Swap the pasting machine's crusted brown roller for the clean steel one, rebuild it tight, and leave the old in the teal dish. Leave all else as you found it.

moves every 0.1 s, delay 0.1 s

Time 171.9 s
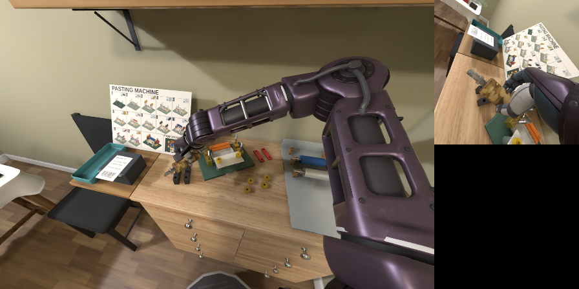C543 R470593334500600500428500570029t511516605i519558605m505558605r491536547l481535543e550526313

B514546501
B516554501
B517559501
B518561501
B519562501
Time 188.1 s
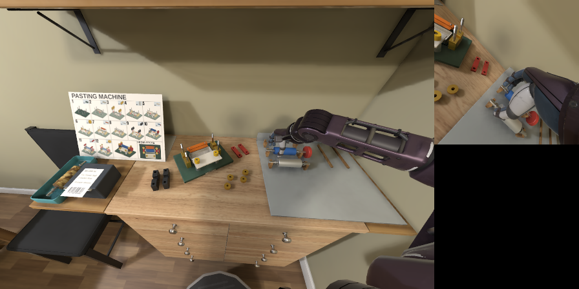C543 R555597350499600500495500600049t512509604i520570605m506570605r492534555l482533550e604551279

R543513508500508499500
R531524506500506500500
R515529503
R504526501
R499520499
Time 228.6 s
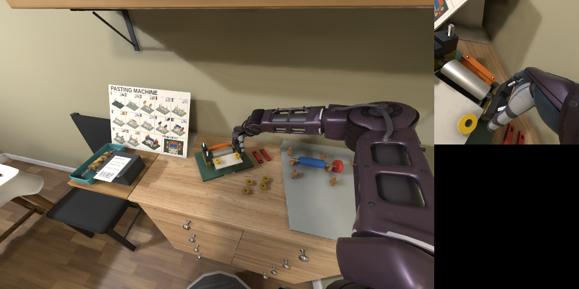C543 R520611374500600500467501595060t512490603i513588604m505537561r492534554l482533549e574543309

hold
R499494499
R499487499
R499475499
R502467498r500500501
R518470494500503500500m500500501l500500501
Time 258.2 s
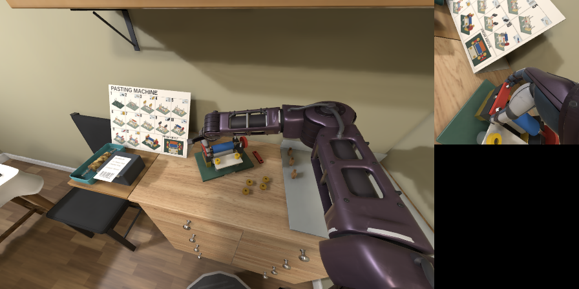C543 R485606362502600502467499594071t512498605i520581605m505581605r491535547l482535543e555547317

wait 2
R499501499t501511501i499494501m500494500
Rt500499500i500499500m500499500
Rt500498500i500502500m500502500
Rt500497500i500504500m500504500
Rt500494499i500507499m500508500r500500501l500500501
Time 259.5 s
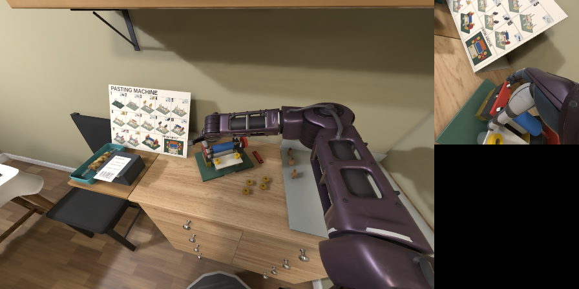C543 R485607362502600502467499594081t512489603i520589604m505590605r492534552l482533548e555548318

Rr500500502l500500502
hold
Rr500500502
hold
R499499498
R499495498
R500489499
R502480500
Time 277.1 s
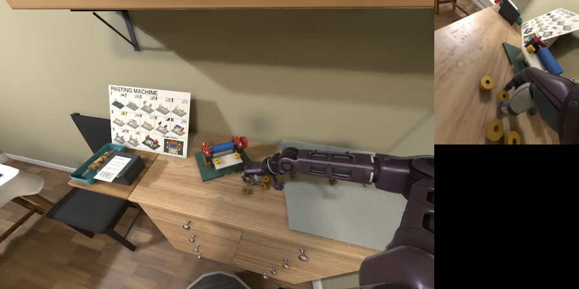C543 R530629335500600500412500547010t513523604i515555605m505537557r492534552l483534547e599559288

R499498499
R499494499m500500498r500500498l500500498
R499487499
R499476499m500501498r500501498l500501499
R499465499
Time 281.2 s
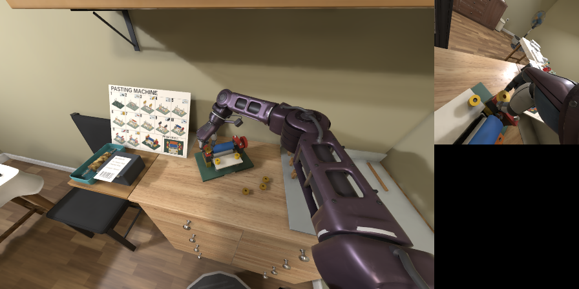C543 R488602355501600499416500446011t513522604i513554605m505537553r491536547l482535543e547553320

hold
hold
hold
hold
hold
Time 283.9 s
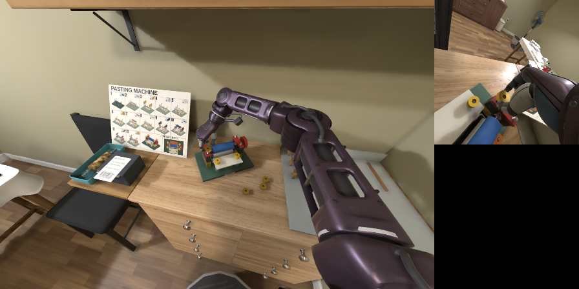C543 R488601354501600498416500446011t513523604i513555605m505537553r491536547l482535543e547552319

R499503500
R498504499499500501500
R499504498
R499504498
R500503499
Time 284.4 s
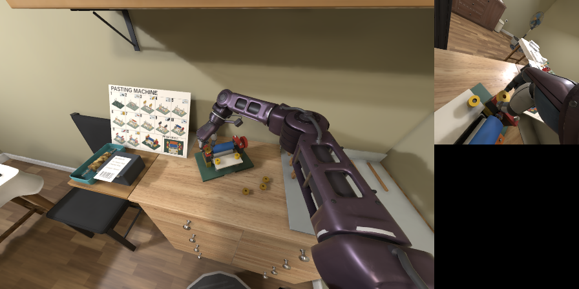C543 R488602355500600497415498447011t513523604i513555605m505537553r491536547l482535543e546554320

hold
hold
hold
R500499498500503499500
R500499499500520499500
R500499499501539498500e537487492
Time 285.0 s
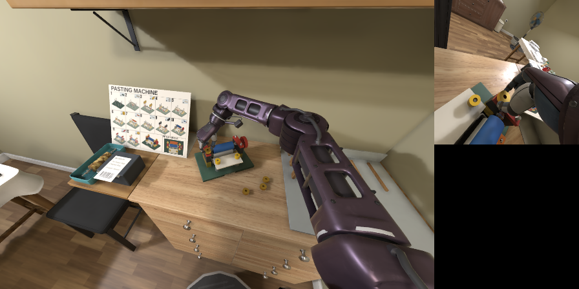C543 R488603355500600497415499448011t512523604i513555605m505537553r491536547l482535543e547554319

R500499498501550498500
R500499498500552499500
R500499499500549500500e520466489
R500499499500546500500
R500497498500534500500
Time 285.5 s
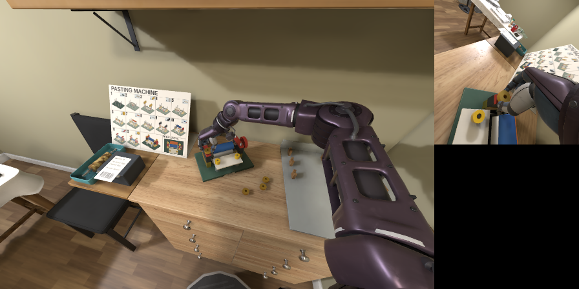C543 R487603355501600497402502521010t511523604i513555605m505537553r491536547l482535543e562544315

R500495498500517500500
R500495498t504517495i503481493r500501500
R500495498
hold
hold
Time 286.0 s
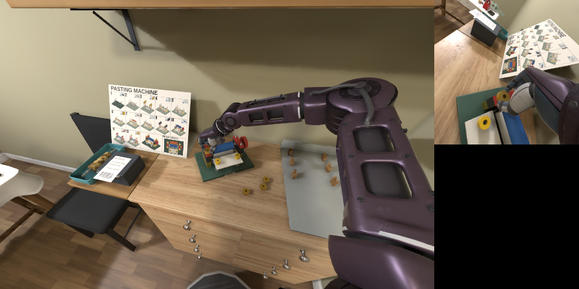C543 R488603354500600497413502550010t512524604i512556605m505537553r491536547l482535543e561534313

R500497498t502512497i502486496
R500499498t501503499i501496499
Rt500499500i500501500
Rt500496500i500503500
Rt500493500i500504500
Rt500491500i500508500m500499504r500500503l500500502
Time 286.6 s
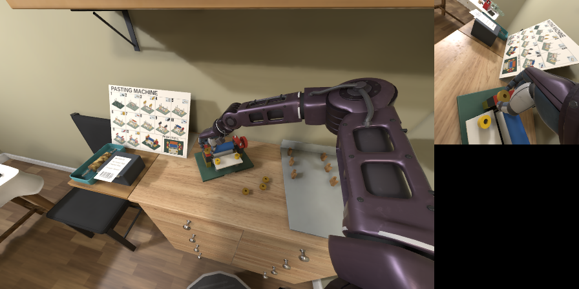C543 R488603355500600497413502550015t512521604i512560605m505537553r491536547l482535543e561534313

Rm500500505r500498505l500498504
Ri500503500m500500505r500497504l501498505
Rm500500505r500499504l500499503
Rm500500504r500500504
Rm500500503r500500502l500500501
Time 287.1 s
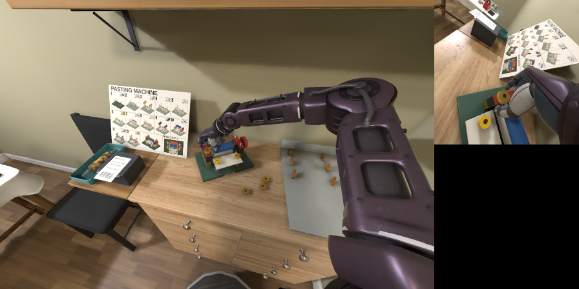C543 R488603355501600497413502550025t512514604i512566605m505537560r491534553l482534548e561534313

Rm500500502r500500502l500500501
hold
Rl501500501
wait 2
R492501494502500500500l500499501
R484502490504500501500e492498502
R477501494
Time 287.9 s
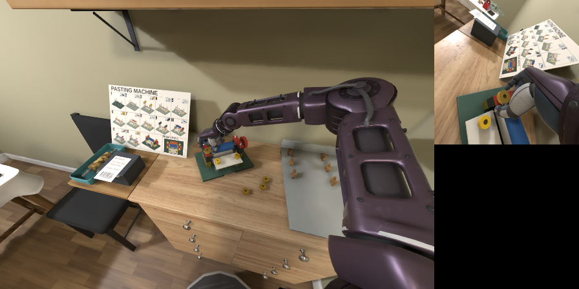C543 R487603354501600498413502550025t512513604i512566605m505537562r492534556l482533550e560534313

R477501502
R482500512
R490500516
R497499516500499500500
R502499514
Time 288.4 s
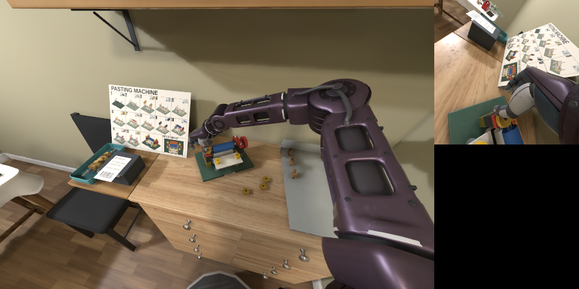C543 R478604357500600500413500550027t516512604i512566605m505537562r492534556l482532550e553536316

R508500512t493500500
R513501508t492498501
R516501501t491495501
R517501495t492491501
R514501489t495487501
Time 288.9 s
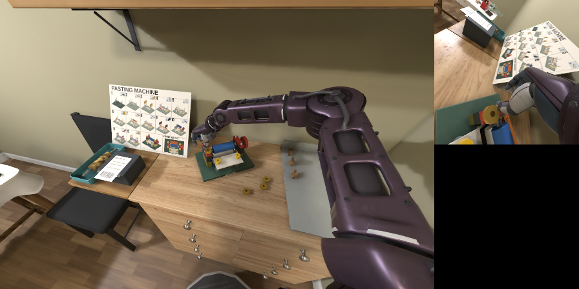C543 R481603361500600500413500549016t512522604i512566605m505537562r492534556l482532550e556539316

R509501485500499500500t500486501e510492495
R501500484t503489500e504492497
R495499486t505495500e500492498
R489500491t504502500
R487500495t503505500
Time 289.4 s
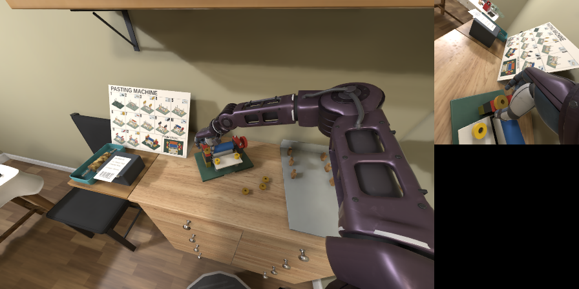C543 R484604356500600500412500548031t509508604i512566605m505537562r492534556l482532550e559536315

R486500500t502506500
R485499505t503509500
R488500510501499500500t501511500
R493500514t499513500
R501500514t496511499
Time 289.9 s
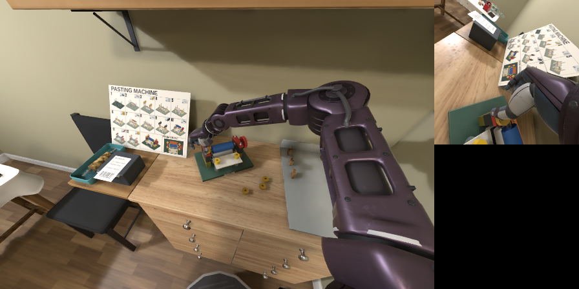C543 R478604357500600500412500548030t517508605i512566605m505537562r492534556l482532550e553537317

R508500512t493506499
R513500507t493501499
R514500501t495497500
R514500495500499500500t496493501
R512501490t498490501
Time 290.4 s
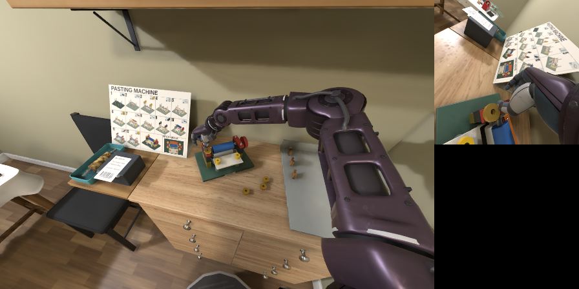C543 R481604361500600501412500548015t512524603i512566605m505537562r492534556l482532550e556540316

R508501486t501487502e509494496
R503500484t503486502e505490496
R495499484t507489501
R489499488t508494501
R485500494t506498500
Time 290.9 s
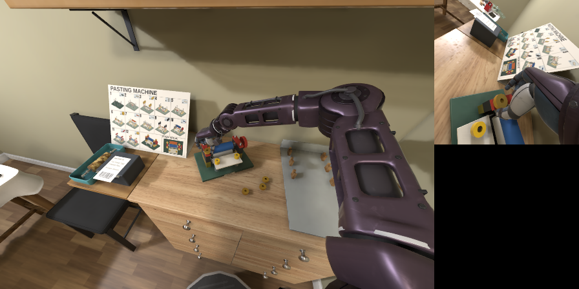C543 R484604356500600501412499547029t509509604i512566605m505537562r492534556l482532550e559537314

R485500501t503502500
R487500506500499500500t500505500
R490500509t498508500
R495500512t496509500
R500500514t494509500
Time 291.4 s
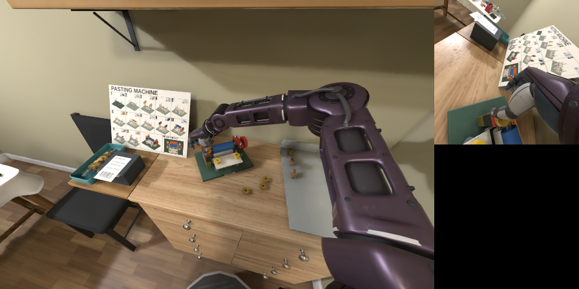C543 R478604357500600500411500546032t518507605i512566605m505537562r492534556l482532550e554538317

R507500512t491507499
R513501508t490502499
R516501502t491498500
R516501496500499500500t493494500
R513501490t496491501
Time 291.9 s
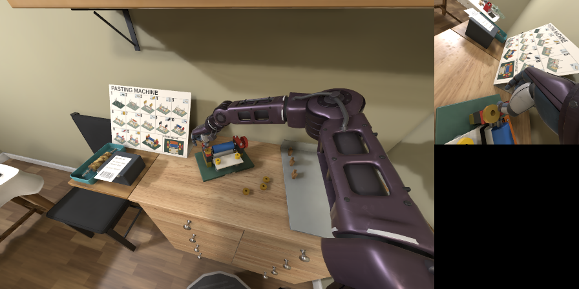C543 R481604361500600500411500546016t511523603i512566605m505537562r492534556l482532550e556540316

R508501485t500489501
R502500484t503489501e506491496
R496500485t506491501e500491498
R490500489t508495501e494492500
R486499494t507499501
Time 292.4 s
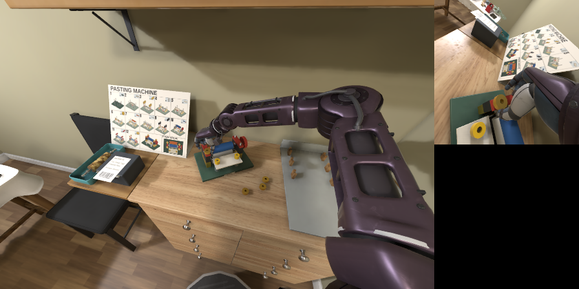C543 R484604356500600500411500545029t507509604i512566605m505537562r492534556l482532550e559538315

R484499500500499500500t506503501
R486500505t504505500
R490500509t501508500
R494500512t499510500
R500500513t496511500
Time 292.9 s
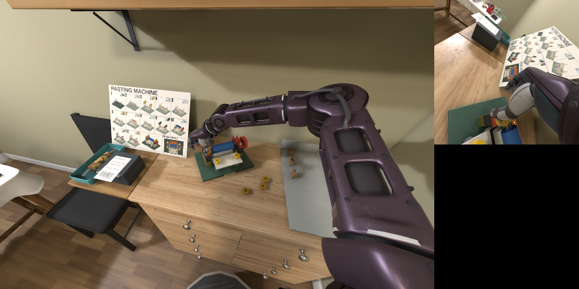C543 R478604357500600500411500545033t518505605i512566605m505537562r492534556l482532550e554538317

R507500513t493509500
R515501511t491505499
R520501507t490500499
R523502498500499499500t491495500
R521501489t494491501
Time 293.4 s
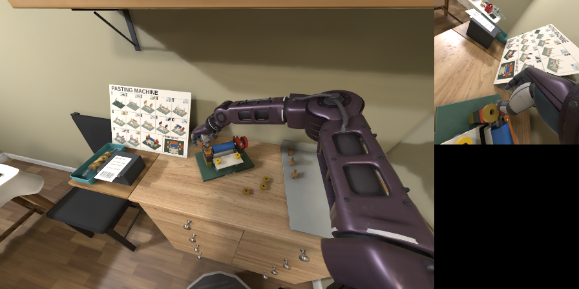C543 R482604362500600500411500545015t514524603i512566605m505537562r492534556l482532550e556541316

R513499481501499500500t499493501
R505499479t503496501e511489494
R500500485
hold
hold
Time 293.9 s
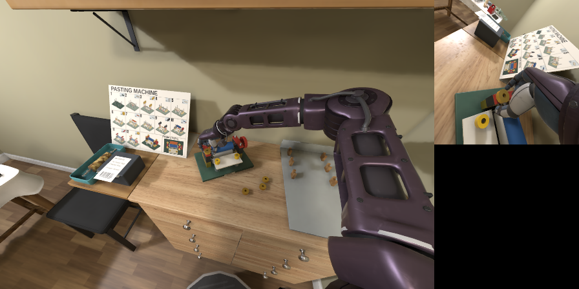C543 R488604355500600501410499544025t511514605i512566605m505537562r492534556l482532550e562538314

hold
hold
R499499498
hold
hold
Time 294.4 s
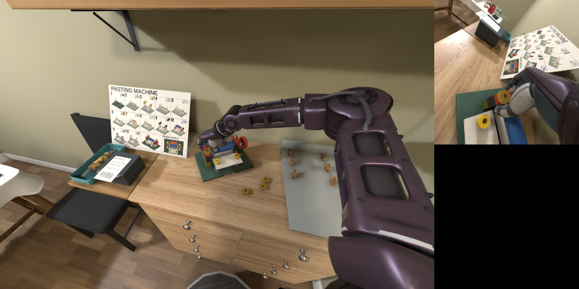C543 R488604355500600501410500544025t512513605i512566605m505537562r492534556l482532550e563538314

hold
R491499497499500500500
R483499496
R479500498
R481500502
R484499506
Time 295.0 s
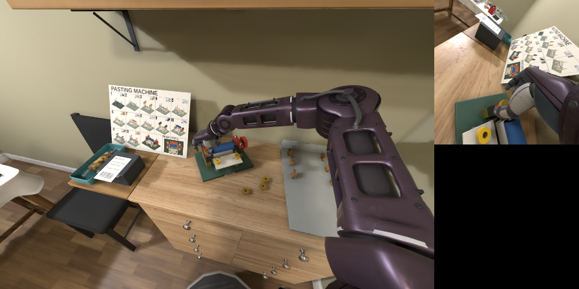C543 R482604354500600500410500544029t513510605i512566605m505537562r492534556l482532550e559538315

R487499509t500506499
R492500512t497508499
R497500514t495508499
R504500513t493506499
R510501510t492502500
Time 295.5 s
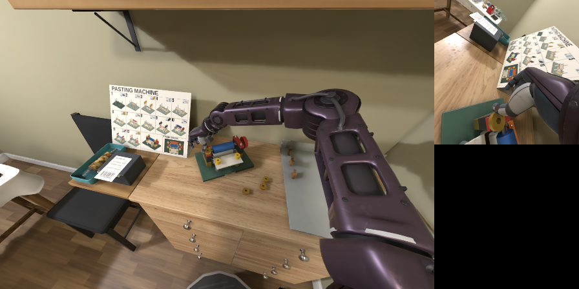C543 R478604359500600500410500544022t517516604i512566605m505537562r492534556l482532550e554541317

R514501505t493499500
R515501500t494495501e511500497
R516501494t496492501e514496495
R516501490t499489501
R514500484t502488501
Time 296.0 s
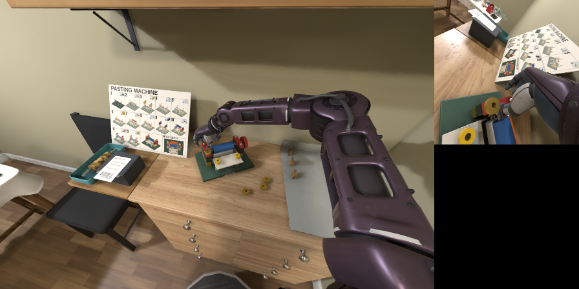C543 R484604360500600500410500544018t507521603i512566605m505537562r492534556l482532550e557541316

R511499481t504491501
R505499486t504498500
Rt503502500
hold
Rt501502500
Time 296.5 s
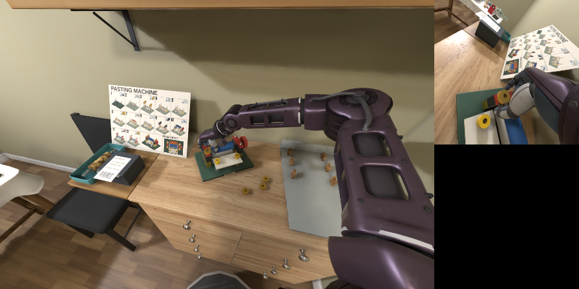C543 R488604355500600500410500544027t512511604i512566605m505537562r492534556l482532550e563539314

hold
hold
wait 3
R499500499500482499500t500502500i500497500
R499500499500464500500t501508499i501491499m500500499r500500499l500500499
R500500499500455501500t500503500i500497500m499500500r500499500l501500500
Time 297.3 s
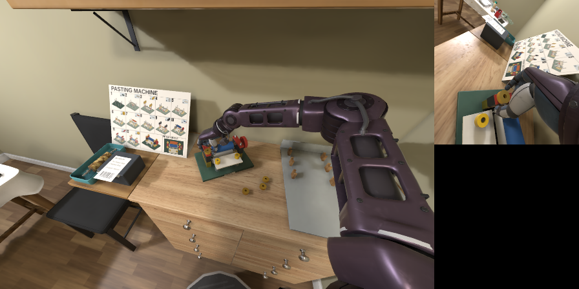C543 R488604355501600500405501530024t513514604i512564605m505537562r492534556l482532550e563541314

R500500499500454501500t500509499i501491499m500500499r500500499l500501499
R498500499501453500500t500499500i500502500m500500501r500500501l500500501
R498499498501456500500r500500501e463512510
R499499498501471500500i500504500r500500501
Ri500502500
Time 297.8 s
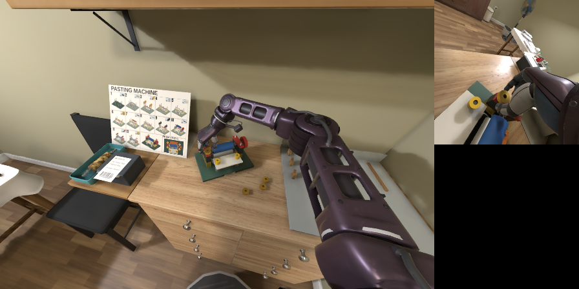C543 R488604355500600500411499455019t513518604i513561605m505537562r492534556l482533550e552555318

Rr500500499
hold
Rt500511500i500489500
hold
Rt500508500
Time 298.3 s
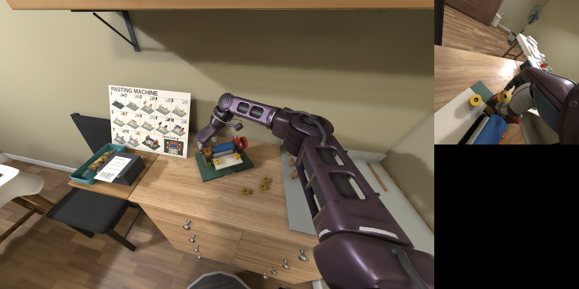C543 R488605355500600500413500451013t513521604i513558606m505537563r492534555l482532551e549556319

Rt500503499i500496499m500500499l501500499
Rt501510496i502490496m500500497r500500498l501500498
Rt502516494i503484494
Rm500500497r500500497l501500498
Rt501517495i501483495m500500497l501500498
Ri501483495r500500498
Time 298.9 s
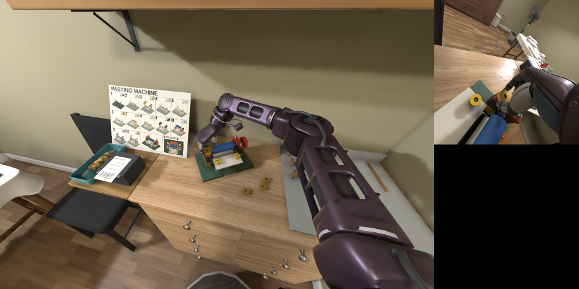C543 R488605355500600500413500452011t513523604i514556605m505537559r492534553l483533548e549556319

Rm500500497r500500498l500500498
Rr500500498l500500498
hold
Rm500500498r500500498l500500498
R499499499500505500500
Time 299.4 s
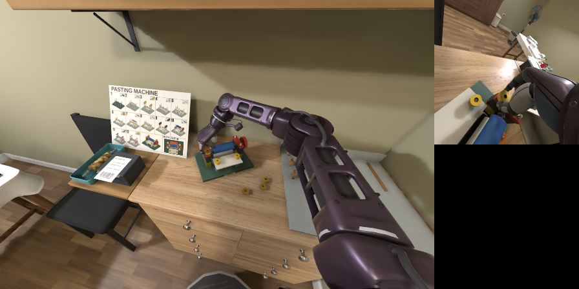C543 R488605355500600500413500451011t513523604i512556605m505537555r492533550l482533545e549556319

R499499499500515500500
R499499499500524500500m500501498r500501499l500501499
R499499499500527500500
R499499500500528500500e520487494
R499499500500528500500
